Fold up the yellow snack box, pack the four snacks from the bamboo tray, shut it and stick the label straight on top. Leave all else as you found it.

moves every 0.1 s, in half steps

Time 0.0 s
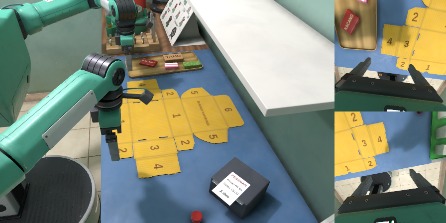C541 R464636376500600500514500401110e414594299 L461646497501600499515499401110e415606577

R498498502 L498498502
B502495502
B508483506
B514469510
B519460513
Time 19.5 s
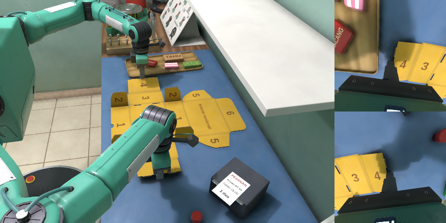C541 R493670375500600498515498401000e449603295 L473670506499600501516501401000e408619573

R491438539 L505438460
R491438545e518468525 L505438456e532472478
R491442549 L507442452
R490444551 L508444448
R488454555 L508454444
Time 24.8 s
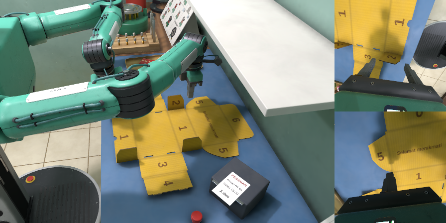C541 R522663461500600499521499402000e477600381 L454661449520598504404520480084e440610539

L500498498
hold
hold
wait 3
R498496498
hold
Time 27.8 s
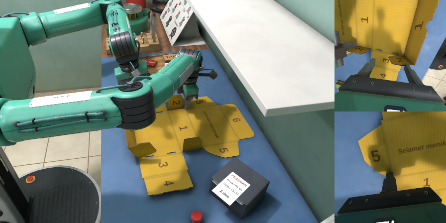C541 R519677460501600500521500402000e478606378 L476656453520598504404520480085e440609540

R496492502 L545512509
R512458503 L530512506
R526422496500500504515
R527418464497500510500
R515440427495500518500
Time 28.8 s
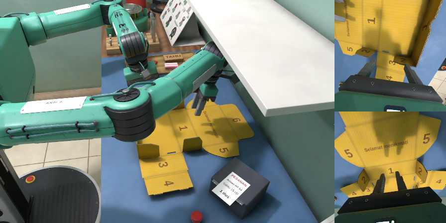C541 R524658431476597495521500402030e478601362 L482657454520598504404520480084e440610539

R498500388494500528500
R498500388492500526500
R499502396492500524500
R499500434495500516500
R498500474
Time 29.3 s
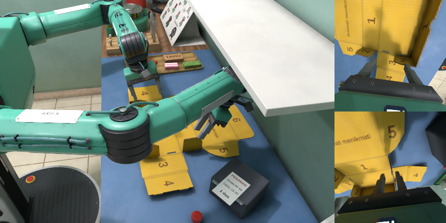C541 R524659405456590491521500402030e477604351 L482657454520598504404520480084e440610539

hold
hold
R498498502500500500500
hold
R496518500
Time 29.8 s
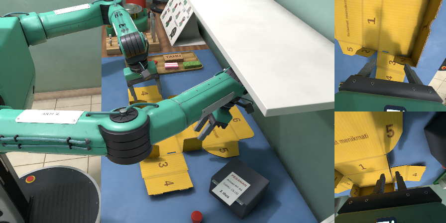C541 R524659405456589491521500402030e477604351 L482657454520598504404520480084e440610539

R492554499 L500506500
R488574497
R490564497
R494536500
R496514500
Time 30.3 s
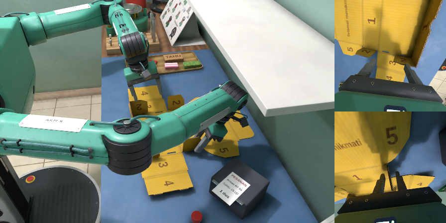C541 R523673405456589491521500402030e477610349 L482657454520598504404520480084e440610539

hold
R498498500
R498498502500500500470
hold
R498498500
hold
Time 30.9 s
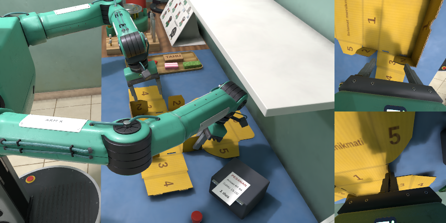C541 R522673405456589491521500402003e477611349 L482657454520598504404520480084e440610539

hold
L498506500
R498496498501500492500
R494490498504500476500e491478459
R492484497508498465500e482466435
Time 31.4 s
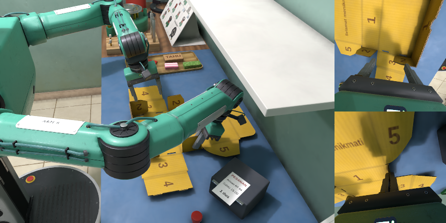C541 R522672405465593493520500402002e476609345 L482657454520598504404520480084e440610539

R490482495509498459500
R490484497509498459500
R488486497509498461500
R488486497509498461500
R486486497509498459500
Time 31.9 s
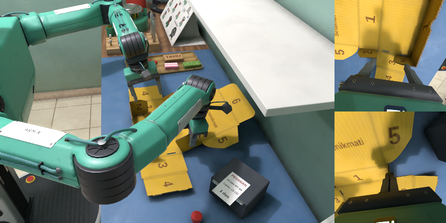C541 R519668404500600500520500402002e470602328 L482657454520598504404520480084e440610539

R484488497509498459500
R484490499509498461500
R484492499509498461500
R484490499509498461500
R482492497509498461500
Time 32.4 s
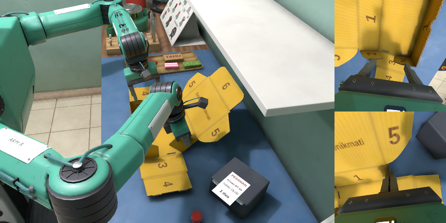C541 R516666403536593508520500402002e464601315 L482657454520598504404520480084e440610539

R482494497509498461500
R480496497507498462500e482506473
R480496499507498460500
R480498499507498460500
R480500499509498461500
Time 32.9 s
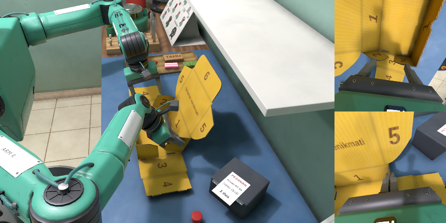C541 R512665402564576513520500402002e459604306 L482657454520598504404520480084e440610539

R482502499507498462500
R482504499507498460500
R484504499506498470500 L498510502500498504500
R488504499503498484500 L498512502497498512500
R492504501 L500516500497500518500
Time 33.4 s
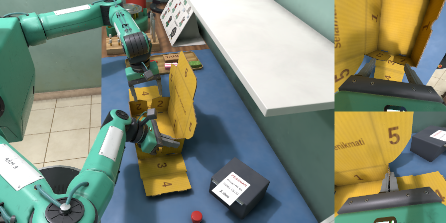C541 R508666401583553518521501402002e456612303 L482658454514599503403514479084e440611539

R494504502 L500516500495500520500
R494504502 L498516500495498518500
R494504502 L498514500497498512500e504510494
R494504502498498504523 L498512500499500508500e504504494
R498504502
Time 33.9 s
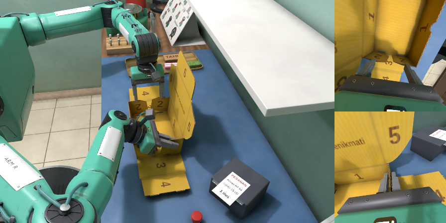C541 R507666401582554518521501402021e456612303 L482659454501600500402501479084e441612537

R502502502498500502500
L498512502
hold
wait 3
R500500502
R502500502
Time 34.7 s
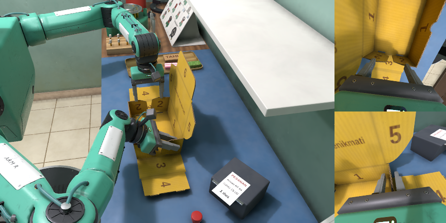C541 R508666402582554518521500402025e456612303 L483659454502600500402502479084e441612537

hold
hold
hold
R482460499
R468426492500500502497
R465424478497500512500
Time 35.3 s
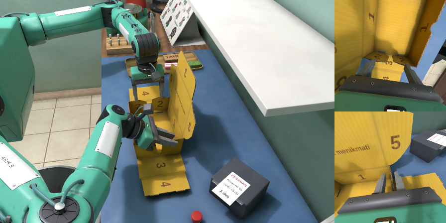C541 R505659401582555518521500402023e455609301 L483659454502600500402502479084e441612537

R472450464494500522500 L498512502500500502493
R479470452492500530500
R482480447492500534500 L498510500500500502493
R482482445492500535500
R482482447494502536500e462476471
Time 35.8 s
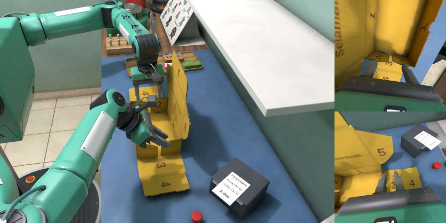C541 R499651389565575514521500402022e444601291 L483660454502600500402502479070e441612537

R482484447492502535500
R482484447491500537478
R488492447493500538500
R496502448498500536500
R508518448502498536500
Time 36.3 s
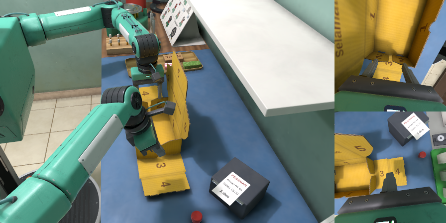C541 R495648375538592510521502402000e436599285 L483660453502600501402502479070e442612537

R518530449503498536500
R524536450505498536500
R524534450506496534500
R524534450506496534500
R523530453506498532500e515500511
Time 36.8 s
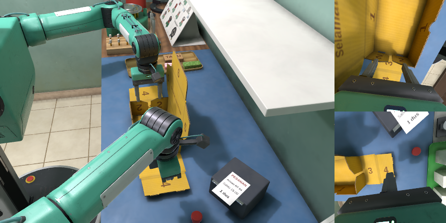C541 R501657361506599516522514403000e435602284 L483660453502600501402502479070e442612537

R514518471503500520500e517498513
R505504490499500508500
hold
hold
hold
hold
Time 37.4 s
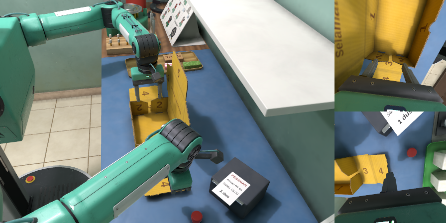C541 R503659357496598517521517404000e437602285 L483660453502600500402502479070e442612537

R500534502500502500500
R502568502500504500500
R502588502500504500500
R502578506
R499550514500502498500
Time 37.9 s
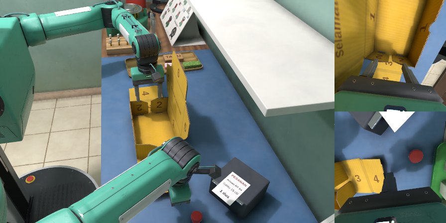C541 R504673357496598517519517403000e439607286 L483660453501600500402502479070e441612537

R496510522502502500500
R494472524514502501500e498490500
R494450524526500504500e487490491
R494434530532500506500e483498487
R493428540534500506514e489500491
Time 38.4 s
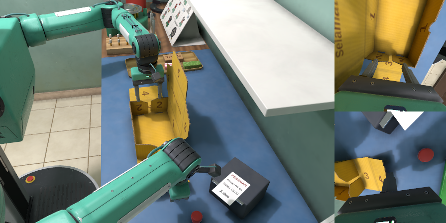C541 R503669363494595532517532407000e437606285 L483660453501600501402502479070e442613537

R491438545534500506500
R491452549534500504528
R490472551534504500500
R488484555535508492530
R488498557533514486500
